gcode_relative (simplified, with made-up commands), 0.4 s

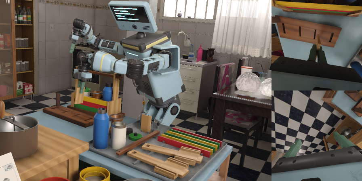R 491 -369 1136, 23 -8 -97, 33 94 0, 110. L 586 190 963, 9 -5 -99, -40 91 -9, 7. Base. Camera 1090 1837 1397, -46 -86 -23, -89 45 7

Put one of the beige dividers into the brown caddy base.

T2 G91 G1 X3.3 Y-15.5 Z-57.9 A-1.7 B-3.0 C2.6 S0.0
